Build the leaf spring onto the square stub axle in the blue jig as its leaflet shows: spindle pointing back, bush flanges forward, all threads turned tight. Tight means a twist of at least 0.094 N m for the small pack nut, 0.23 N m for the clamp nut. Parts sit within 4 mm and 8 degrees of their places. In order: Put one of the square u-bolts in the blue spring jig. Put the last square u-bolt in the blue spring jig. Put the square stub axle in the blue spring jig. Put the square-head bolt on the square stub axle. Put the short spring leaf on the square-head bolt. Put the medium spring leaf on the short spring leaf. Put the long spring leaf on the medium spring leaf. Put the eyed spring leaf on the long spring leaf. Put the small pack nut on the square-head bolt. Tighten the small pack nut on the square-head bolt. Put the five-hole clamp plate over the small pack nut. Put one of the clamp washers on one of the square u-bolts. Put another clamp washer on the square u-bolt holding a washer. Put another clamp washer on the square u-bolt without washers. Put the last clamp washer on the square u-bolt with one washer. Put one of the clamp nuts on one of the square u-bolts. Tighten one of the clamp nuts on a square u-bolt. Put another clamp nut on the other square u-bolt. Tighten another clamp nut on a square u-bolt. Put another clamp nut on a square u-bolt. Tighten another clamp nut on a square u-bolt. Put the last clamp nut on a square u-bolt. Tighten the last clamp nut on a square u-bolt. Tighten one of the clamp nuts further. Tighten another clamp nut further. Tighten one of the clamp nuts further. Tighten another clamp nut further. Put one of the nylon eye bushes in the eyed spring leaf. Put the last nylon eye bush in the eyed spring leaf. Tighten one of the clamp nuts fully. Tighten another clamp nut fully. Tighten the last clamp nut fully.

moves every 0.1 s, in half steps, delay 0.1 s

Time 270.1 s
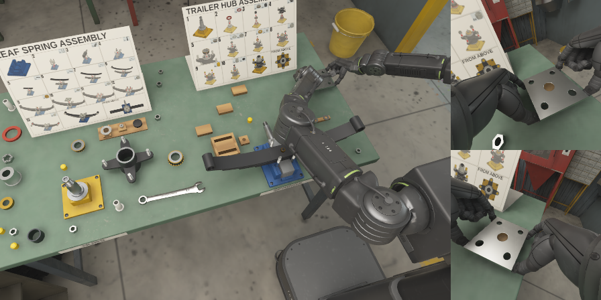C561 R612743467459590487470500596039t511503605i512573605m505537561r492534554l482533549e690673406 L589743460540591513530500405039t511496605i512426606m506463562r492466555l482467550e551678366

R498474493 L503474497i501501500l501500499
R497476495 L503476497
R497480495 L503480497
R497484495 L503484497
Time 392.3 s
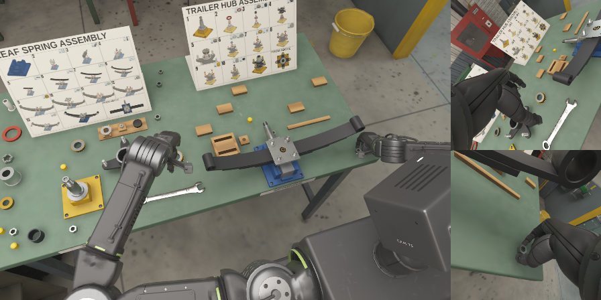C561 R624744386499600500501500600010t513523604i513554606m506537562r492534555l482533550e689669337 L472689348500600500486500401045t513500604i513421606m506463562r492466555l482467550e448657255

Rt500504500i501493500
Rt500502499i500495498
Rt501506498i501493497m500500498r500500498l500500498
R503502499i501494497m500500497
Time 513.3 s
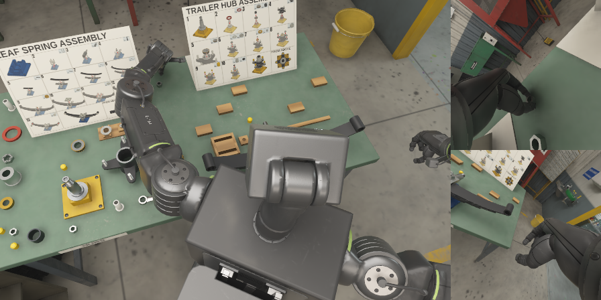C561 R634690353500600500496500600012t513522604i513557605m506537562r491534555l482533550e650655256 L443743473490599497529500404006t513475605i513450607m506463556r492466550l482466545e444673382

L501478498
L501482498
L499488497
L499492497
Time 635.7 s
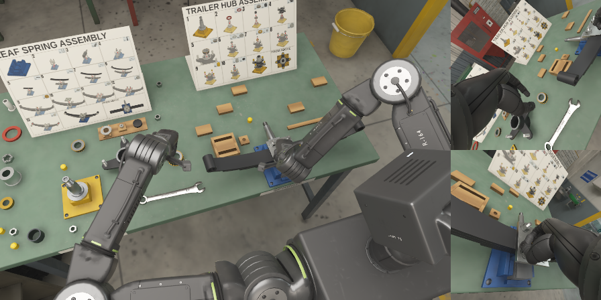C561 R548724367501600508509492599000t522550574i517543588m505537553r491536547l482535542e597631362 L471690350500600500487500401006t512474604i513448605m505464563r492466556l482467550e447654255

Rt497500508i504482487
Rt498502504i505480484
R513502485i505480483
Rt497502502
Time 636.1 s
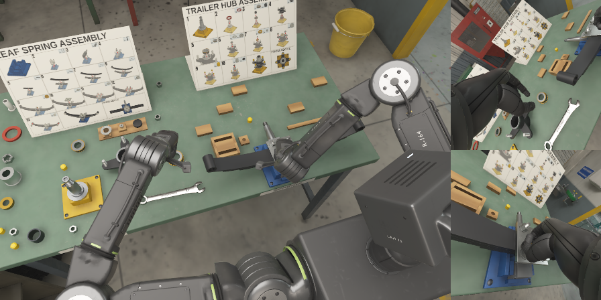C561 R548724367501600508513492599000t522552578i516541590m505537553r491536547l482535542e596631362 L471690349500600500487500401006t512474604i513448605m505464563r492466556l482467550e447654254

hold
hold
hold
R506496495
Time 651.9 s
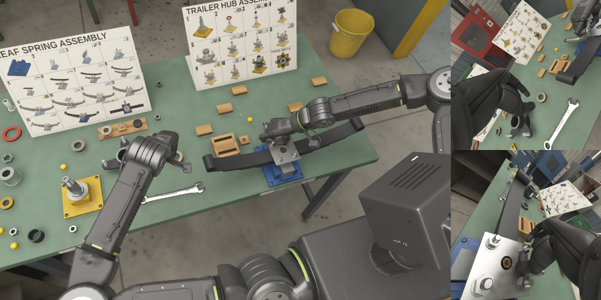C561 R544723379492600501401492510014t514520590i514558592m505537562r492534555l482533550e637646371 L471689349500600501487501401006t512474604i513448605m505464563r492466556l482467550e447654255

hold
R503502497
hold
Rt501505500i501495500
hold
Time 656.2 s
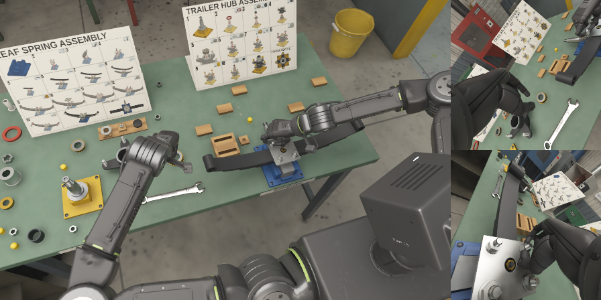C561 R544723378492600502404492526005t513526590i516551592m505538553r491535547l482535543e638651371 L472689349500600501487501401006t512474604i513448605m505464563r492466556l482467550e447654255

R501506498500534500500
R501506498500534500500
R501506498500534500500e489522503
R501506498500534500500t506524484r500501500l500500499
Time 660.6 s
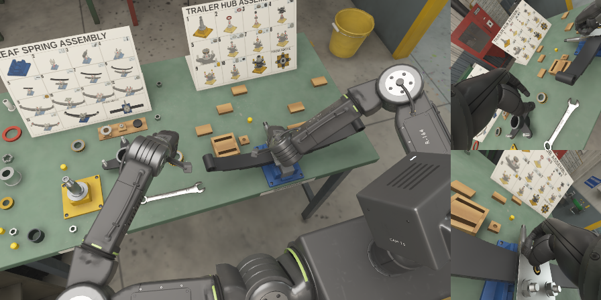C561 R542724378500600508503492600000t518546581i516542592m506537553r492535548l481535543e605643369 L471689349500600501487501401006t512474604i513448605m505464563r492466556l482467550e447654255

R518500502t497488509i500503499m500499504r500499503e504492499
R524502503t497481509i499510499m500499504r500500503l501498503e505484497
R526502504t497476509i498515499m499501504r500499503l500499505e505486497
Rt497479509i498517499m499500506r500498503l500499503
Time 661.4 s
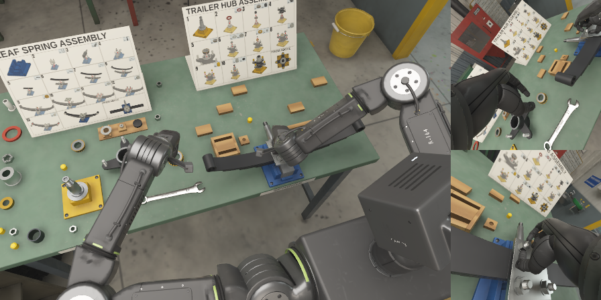C561 R546724379500600508502492600014t514522591i514561591m505536562r492533554l482533548e606640368 L472689349500600500487500401006t512474604i513448605m505464563r492466556l482467550e447653255

Ri500496501m500500499l500500501
R501498498r500501501
Rm500500499
hold
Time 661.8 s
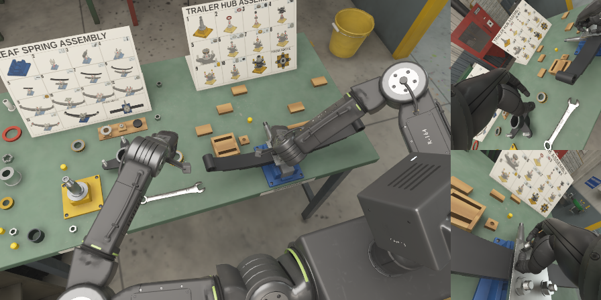C561 R545724379501600508502492600014t514521591i514559592m505537563r492533555l482533549e605639368 L471689349500600501487501401006t512474604i513448605m505464563r492466556l482467550e447654255

hold
hold
hold
hold
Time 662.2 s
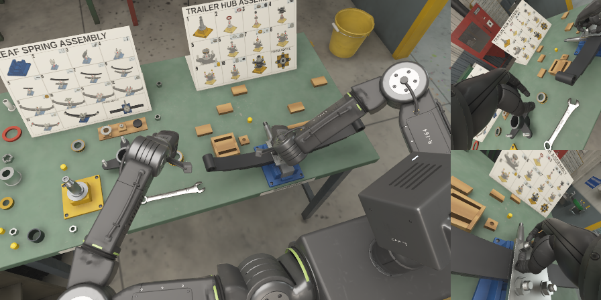C561 R545724379500600508502492600014t514521591i514558592m505537562r492534555l482533550e605639368 L471689349500600501487501401006t512474604i513448605m505464563r492466556l482467550e447654255

hold
hold
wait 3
R503498499500484500500
R503498499500470500500
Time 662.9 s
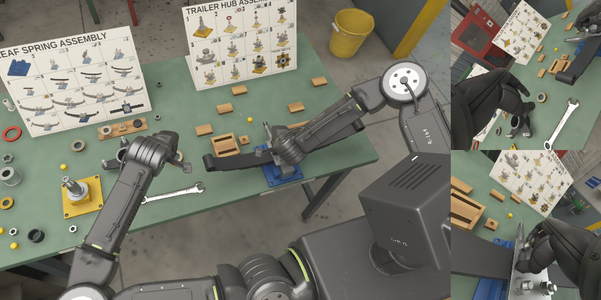C561 R545724379500600508502492600014t514521591i514558592m505537562r492534555l482533550e605639368 L471689349500600501487501401006t512474604i513448605m505464563r492466556l482467550e447654255

R503498499499460502500
R503500499499458502500e530490503
R503500499499458502500
R501500498500458500500
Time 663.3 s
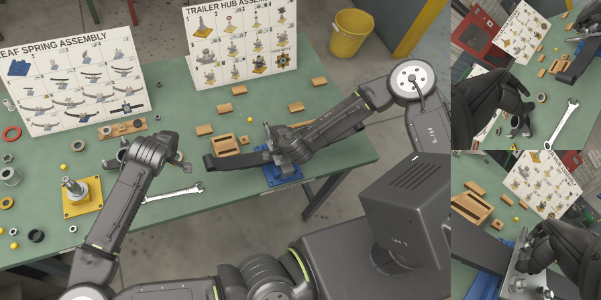C561 R545724379498600508481492598014t514521591i514558592m505537562r492534555l482533550e610638369 L471689349500600501487501401006t512474604i513448605m505464563r492466556l482467550e447654255

R501498498500458500500e542506507
R501498498500458500500e548514509
R501500498499458502500
R501500498499458502500
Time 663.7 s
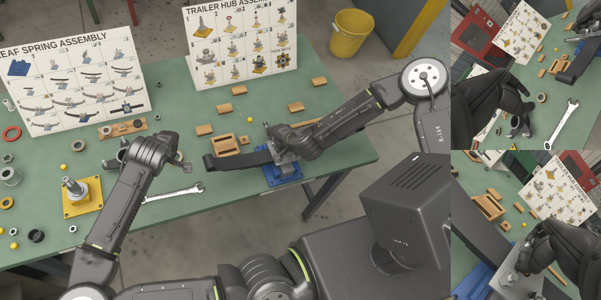C561 R545724379497600507457492590014t514521591i514558592m505536562r492534555l482533550e617638370 L471689349500600501487501401006t512474604i513448605m505464563r492466556l482467550e447654255

R501500498500458500500e544510506
R501500498500458500500e544516506
R499500497500458500500
R501500498500458500500m500500502e535516503
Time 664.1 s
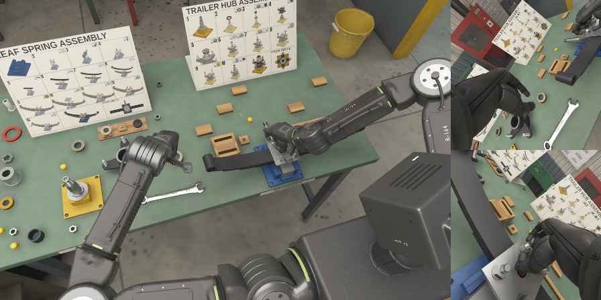C561 R545724379495600506435492576014t514521591i514558592m505536561r492534555l482533550e625640370 L471689349500600501487501401006t512474604i513448605m505464563r492466556l482467550e447654255

R499500497500458500500
R498500499499460502500e527508500
R498500499499474502500
Rm500501503
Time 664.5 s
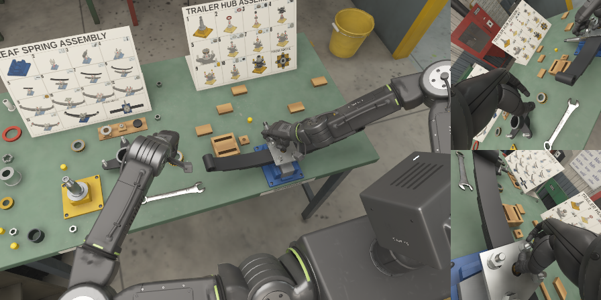C561 R545723379493600504418492556013t514521591i514558592m505536561r492534555l482533550e630641370 L472689349500600501487501401006t512474604i513448605m505464563r492466556l482467550e447654255

R501502498500496500500
hold
hold
Rt500503500i500497500m500501502
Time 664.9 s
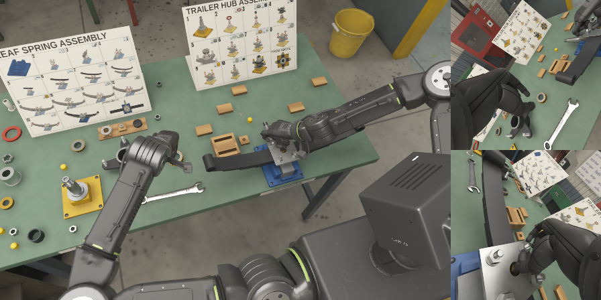C561 R544723379492600503414492551014t514521591i514558592m505536562r492534555l482533550e632641370 L471689349500600501487501401006t512474604i513448605m505464563r492466556l482467550e447654255

R501502498t501505500i501494500m500500501
hold
Rt500503500i501494500m500500501
Rt500502500
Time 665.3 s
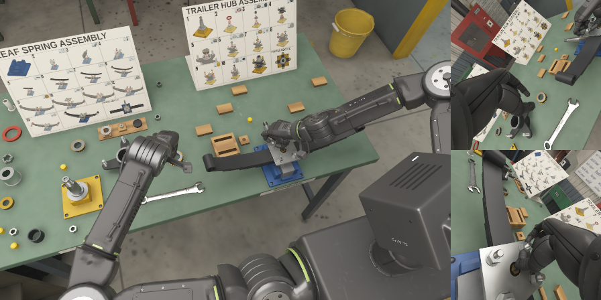C561 R544723379492600503414492551008t515524591i515554592m505536562r492534555l482533550e632641370 L471689349500600501487501401006t512474604i513448605m505464563r492466556l482467550e447654255

Rt499499500i500499499
Rt501507496i502490494m500501500r500500499l501500499
Rt502517490i504482487m500500498r500500497l501500498
Rt503523485i505476482m500500497
Ri505477483l500500498
Rt504524485i506476482m500500497r500500498l500500498
Rt503524484m500500497r500500498
Rr500500498l501500498
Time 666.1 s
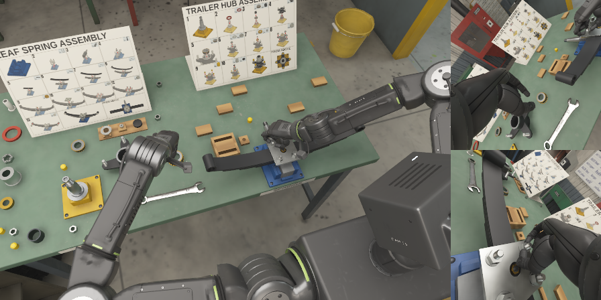C561 R544724379493600503414492551005t515526590i515552592m505536558r492534552l482533547e631641370 L471689349500600501487501401006t512474604i513448605m505464563r492466556l482467550e447654254

Ri506475481m500500497r500500498
hold
Rr500500498l500500498
hold
Rm500501499r500501498
hold
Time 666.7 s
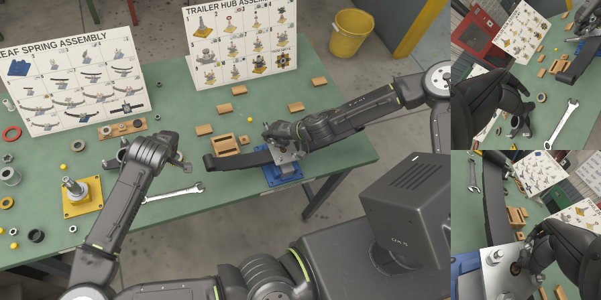C561 R544723379493600503414492551005t514527590i515552592m505537554r492534548l482533544e631641370 L471689349500600501487501401006t512474604i513448605m505464563r492466556l482467550e447654255

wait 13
R501502498501512498500
R499504497501524498500
R499504497503530499500
R501504498501532498500
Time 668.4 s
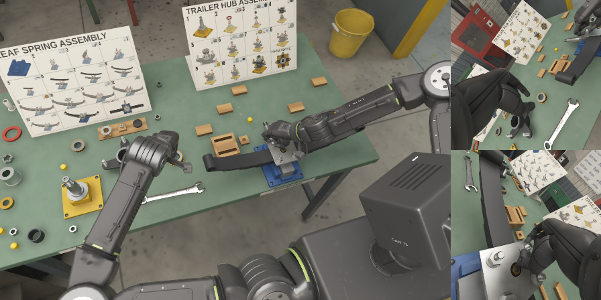C561 R544723379494600504417492556005t514527590i515552592m505537553r492534548l482533544e631642371 L471689349500600501487501401006t512474604i513448605m505464563r492466556l482467550e447654255

R501504498500532500500
R501504498500534500500
R503504499500534500500t507524483r499501499l500501500
R503504499500534500500e474504502
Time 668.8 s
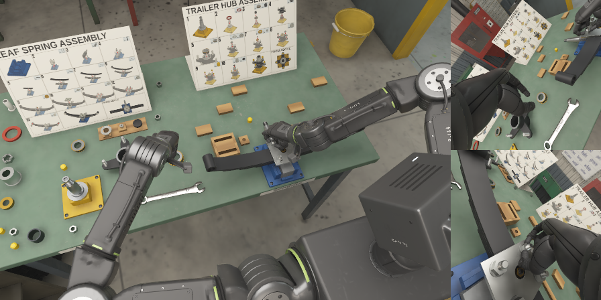C561 R544723378495600506429492570005t511527590i515552592m505537553r492534548l482533544e629644371 L471689349500600501487501401006t512474604i513448605m505464563r492466556l482467550e447654255

R503504499500534500500
R503504499500534500500
R503504499500534500500t509524483r500501499l500501499
R504504499500534500500
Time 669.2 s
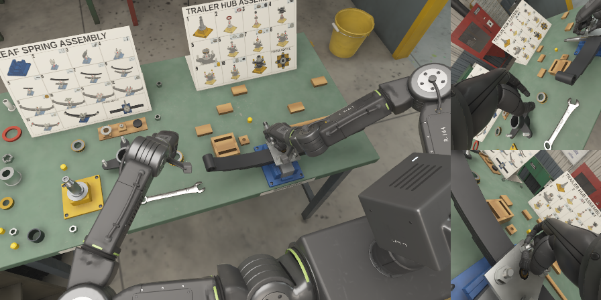C561 R544723378496600506444492582005t510527590i516552592m505537553r491535547l482534543e624645372 L471689349500600501487501401006t512474604i513448605m505464563r492466556l482467550e447654255

R504504499500534500500
R504504499500534500500
R504504499501528498500e469502499
R504504499501522498500t511524482
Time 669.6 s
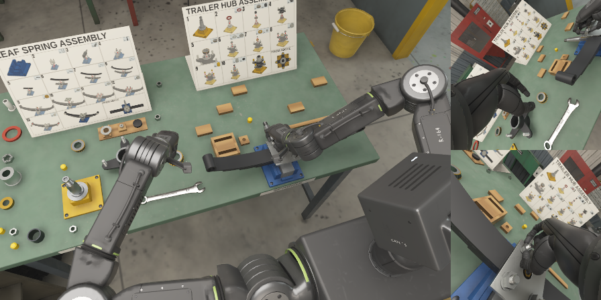C561 R544723378497600507460492591005t509527590i516552592m505537553r491536547l482535542e620647372 L471689349500600501487501401006t512474604i513448605m505464563r492466556l482467550e447654255

R504504499500516500500e476490497
R506504500500514500500
R506504500500514500500t513524482e478490495
R506504500500514500500
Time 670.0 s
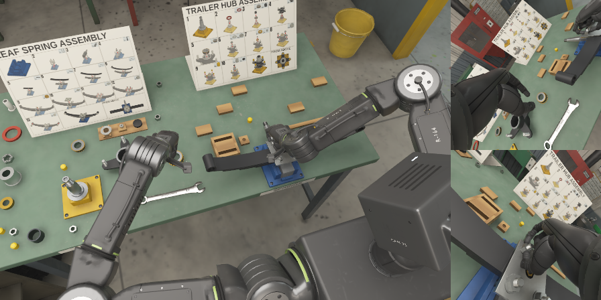C561 R544723378498600507469492595005t508527590i516552592m505537553r491536546l482535542e617645371 L471689349500600501487501401006t512474604i513448605m505464563r492466556l482467550e447654255

R506504500500514500500e478490495
R506504500500514500500
R511504497500514500500t499517489i506475480e480492496
R512500487500514500500t497504504i505478482e481488494
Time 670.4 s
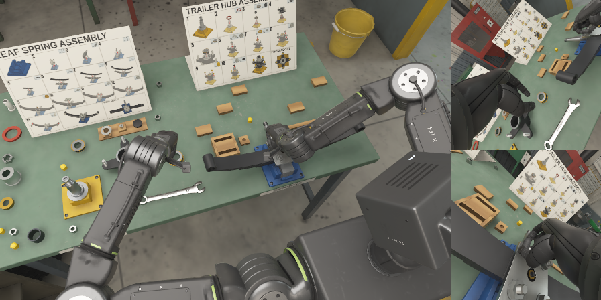C561 R543724380498600508476492597000t521546577i516545590m505537553r491536546l482535542e614643371 L471690350500600500487500401006t512474604i513448605m505464563r492466556l482467550e447654255

R513498485500512500500t497500509i505480485e481490494
R515500486500512500500t497501507i505479483e481492494
R514502488500518500500t498502503i506478480e478498495
R516504488500526500500e469494492
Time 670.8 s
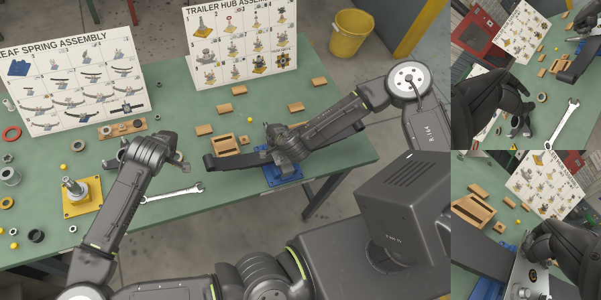C561 R542724380499600507483492598000t521551578i516542591m506537553r491536546l482535542e611641370 L471690349500600501487501401006t512474604i513448605m505464563r492466556l482467550e447654254

R516502488500532500500e460486487
R517502486501532498500e455482484
R517502486501532498500t497502501e450476478
R517502486500530500500t493484512i500501501m500500502r500499503l500499502e456480480
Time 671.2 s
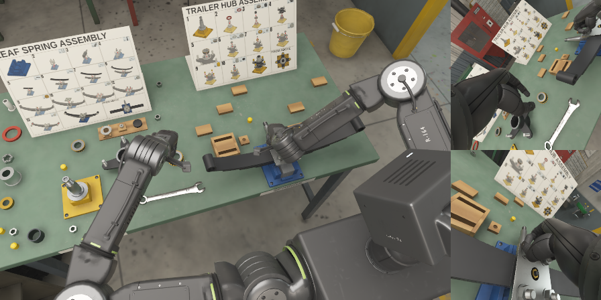C561 R543724380500600507500493600000t522552578i516541590m506537553r491536546l482535542e605639368 L471690350500600500487500401006t512474604i513448605m505464563r492466556l482467550e447654254

R517502486502522501500m500499505r500499505l501498504e469488486
Rm500499506r500498506l501498505e483496493
R518502497t497503502i504484486r500499504
Rt500512495i506477477m500501500r500500499l500501500
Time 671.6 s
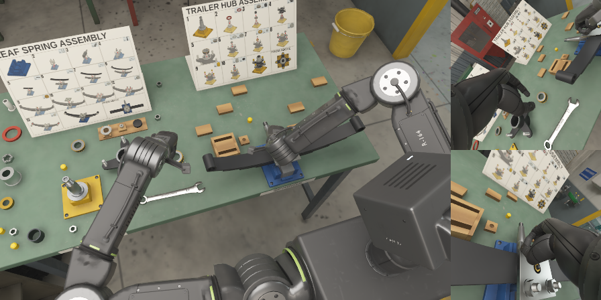C561 R542723378501600507512492599000t519546581i516543592m506536557r492534551l482533546e599635365 L471689349500600501487501401006t512474604i513448605m505464563r492466556l482467550e447654254

Rt501511495m500500498l500500498
Rt498500504i502487490m500501498l500500498
Ri503488491m500500498r500500498l500500498
R505498497500500500500t499501504i503487490m500500498r500501498
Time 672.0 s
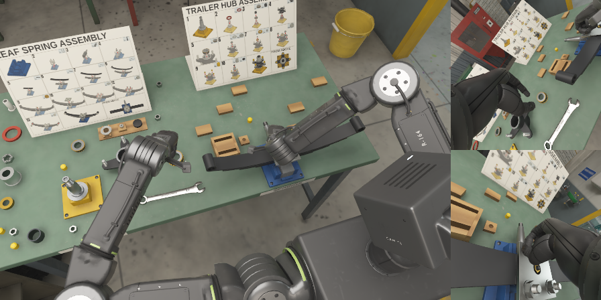C561 R543724379501600508513492599000t518548580i517541591m506537556r492534550l482533546e599635365 L471690349500600500487500401006t512474604i513448605m505464563r492466556l482467550e447654255

Rt499500505i502489491m500500498l500501498
R507498498t498496507i501493495m500500498r500501498
Rt498492509i501497498m500500498r500501498l500501498
Rt497491510i500498499m500501499
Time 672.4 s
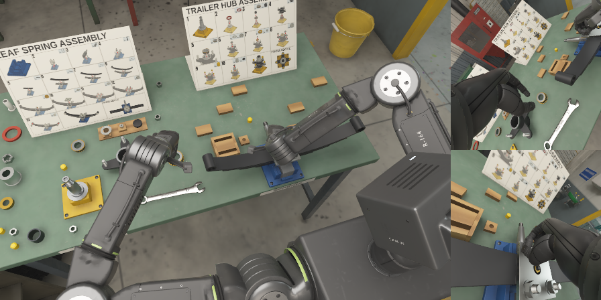C561 R542724379501600507512493599000t517547580i517541591m506537553r492535548l482534544e599636365 L472689349500600501487501401006t512474604i513448605m505464563r492466556l482467550e447654255

R509500499t497491509i500498498m500501501r500501500l500501500
R515500498t497487509i500502498m500500503r500499501l501500501
R522502496501502503500t497479510i499510499m500499505r500498505l501499504
R524502497t497477508i498515499m500498507r500497506l500499505
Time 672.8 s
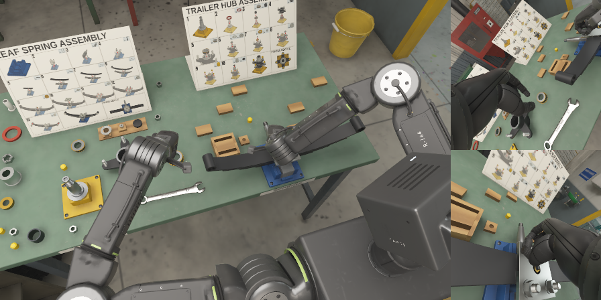C561 R542723379501600507512493599000t517546581i517543593m506538553r492536547l481535543e599635365 L471689349500600501487501401006t512474604i513448605m505464563r492466556l482467550e447654255

R521500498502502501500t497477509i498516499m500499507r500499507l500499504
R521502500500500500500t498481507i497514499m500500506r500500504
R518504502500498500500t499488505i498510500m500500502r500500503l500500501
Rt500496501i499502500m499501503r500500501l500500501
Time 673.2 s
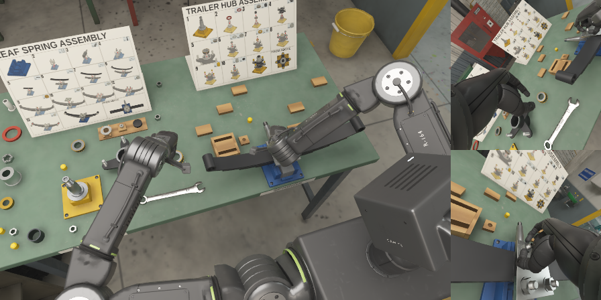C561 R545723378501600508512492599010t515524590i515558591m506536561r492534554l482534548e600635365 L471689349500600501487501401006t512474604i513448605m505464563r492466556l482467550e447654255

Rt500499500i500498500m500500501l501499502
Rt500501500i500496501
R501498498l500500501
Rt500501500l500500501
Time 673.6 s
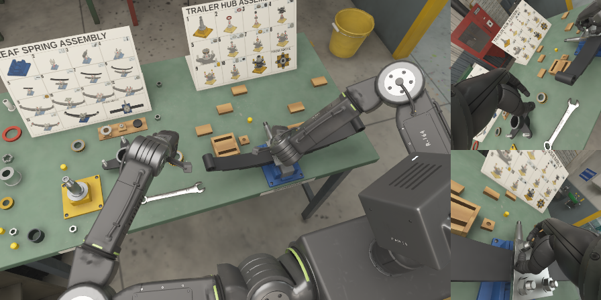C561 R545724378501600508511492599015t514520591i514559591m505536563r492533555l482533549e600635365 L471689349500600501487501401006t512474604i513448605m505464563r492466556l482467550e447654255

Ri500499500m500500499
hold
hold
hold
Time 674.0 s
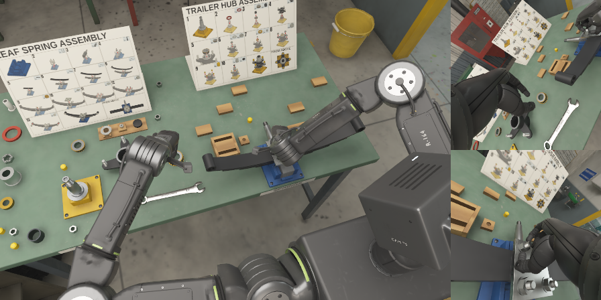C561 R545724378501600508511492599013t514521591i514558592m506536562r492534555l482533550e600635365 L471689349500600501487501401006t512474604i513448605m505464563r492466556l482467550e447654255

hold
hold
Rm499500500
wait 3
R503498499500484500500
R503498499500468500500
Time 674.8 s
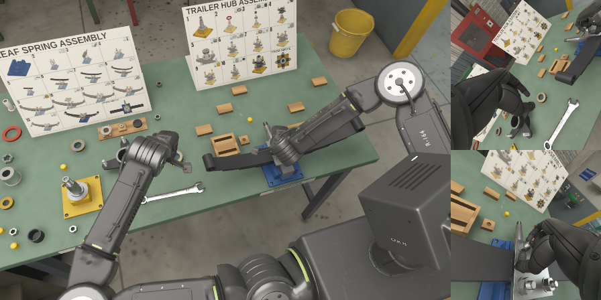C561 R545724378501600508511492599013t514521591i514558592m505536562r492534555l482533550e600635365 L471689349500600501487501401006t512474604i513448605m505464563r492466556l482467550e447654255

R503500499500458500500
R503500499500456500500m501500500
R501500498500456500500e544508514
R501498498499456502500e557522520
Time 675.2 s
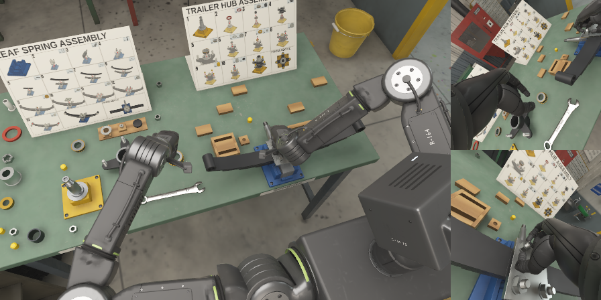C561 R545724378499600508489492599013t514521591i514558592m505536562r492534555l482533550e605634366 L471689349500600501487501401006t512474604i513448605m505464563r492466556l482467550e447654255

R501500498499454502500m500500501e560530521
R501500498499456502500
R501500498500456500500
R501500498500456500500e546516508
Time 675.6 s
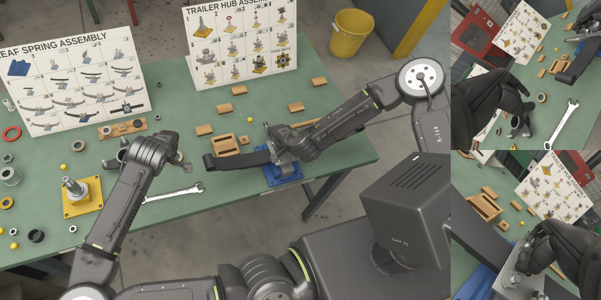C561 R545724378497600507466492594013t514521591i514558592m505536561r492534555l482533550e615637369 L472689349500600501487501401006t512474604i513448605m505464563r492466556l482467550e447654255

R500500500500454500500m500501502
R500500500500454500500e546520506
R501502498500456500500e542520505
R501502498499456502500e547520504
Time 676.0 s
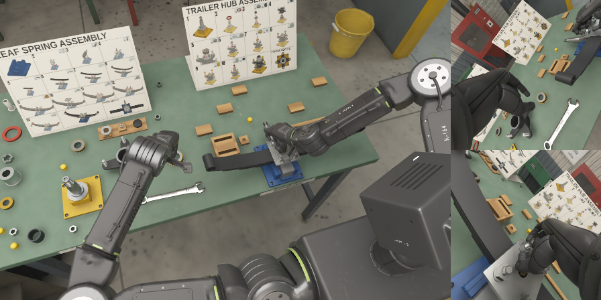C561 R545723379495600506439492579013t514521591i514558592m505536562r492534555l482533550e623639370 L471689349500600501487501401006t512474604i513448605m505464563r492466556l482467550e447654255

R499502497499456502500
R498500499500458500500m500501503
R498500499500470500500
hold
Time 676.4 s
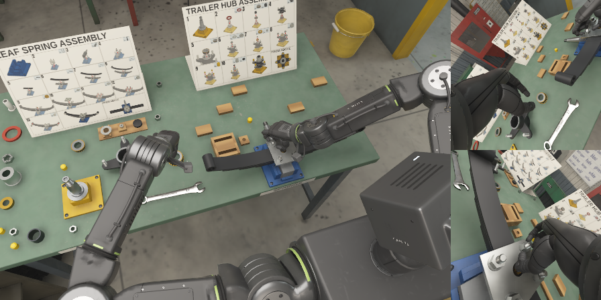C561 R545724379493600505420492560013t514521591i514558592m505536561r492534555l482533550e630641370 L472689349500600501487501401006t512474604i513448605m505464563r492466556l482467550e447654255

hold
R501502496
Rm499500502
Rt500505500i500495500m500500501
Rm500499500
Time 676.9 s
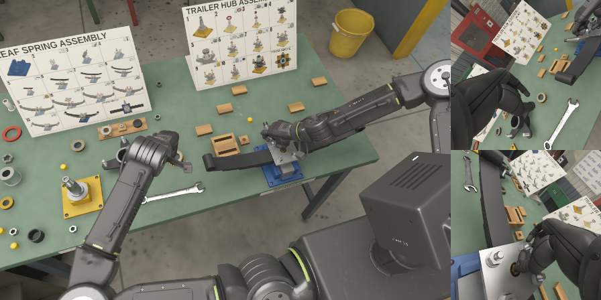C561 R544723379493600504416491554013t514521591i514558592m505537563r492534555l482533550e630640370 L471689349500600501487501401006t512474604i513448605m505464563r492466556l482467550e447654254

Ri501495500
Ri501495500
Rt500497500i501495500
Rt500498499i500499499
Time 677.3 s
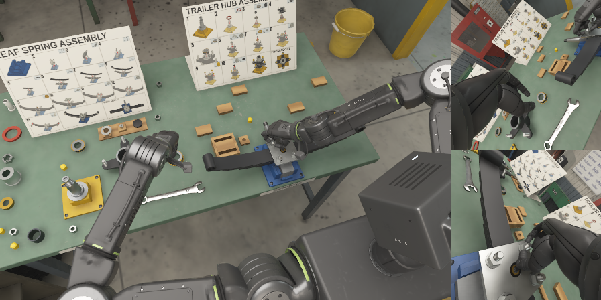C561 R544723379493600504416492554006t514525591i515552592m505537562r492534555l482533550e630640370 L471689349500600501487501401006t512474604i513448605m505464563r492466556l482467550e447654254

Rt501508496i502491494m500500499r500500499l500500499
Rt502519490i503482487m500500497r500500497l500500498
Rt503525485i505477482l501500498
Rt503524486m500500497l501500498
Rt504524485i505476482m500500497r500500498l501500498
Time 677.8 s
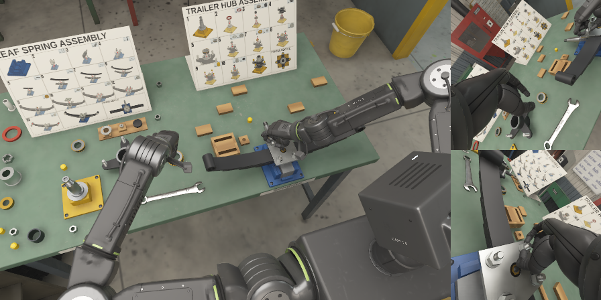C561 R544723379493600504416492554005t514526590i516551591m505536560r492534553l482533549e630640370 L471689349500600501487501401006t512474604i513448605m505464563r492466556l482467550e447654254

Ri505476481r500500498
Rm500500497r500500498l500500498
Rr500500498l500500498
hold
Rm500500498r500500498l500500498
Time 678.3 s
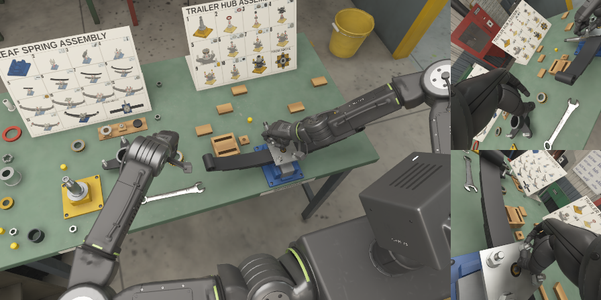C561 R544723379493600504416492554005t514527590i515552592m505537555r492533550l482533546e630640370 L471689349500600501487501401006t512474604i513448605m505464563r492466556l482467550e447654255

hold
hold
Rm500501499r500501499l500501499
hold
hold
hold
Rr499501499l500501499
hold
hold
hold
hold
Rr500501500
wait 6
R501504498500512500500
R501506496501524498500
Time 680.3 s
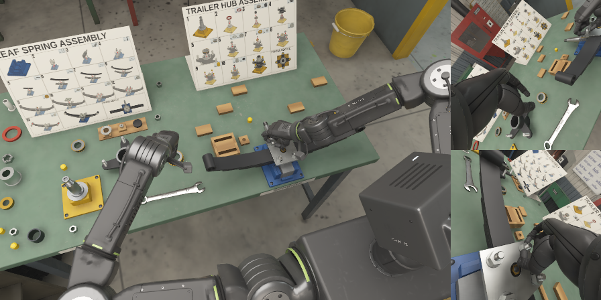C561 R544723379493600504416492554005t514527590i515552592m505538553r491536547l482535543e630640370 L471689349500600501487501401006t512474604i513448605m505464563r492466556l482467550e447654255

R501506496501532498500
R503506499500534500500
R503506499500536500500
R503506499500536500500
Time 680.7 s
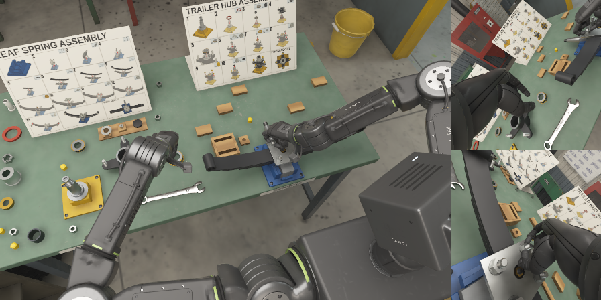C561 R544723379494600506425492566005t512527590i516552592m505538553r491536547l482535543e628642371 L471689349500600501487501401006t512474604i513448605m505464563r492466556l482467550e447654255

R503506499498536499500e474506502
R504506499498534499500
R504506499500528500500t509524484
R504506499500522500500
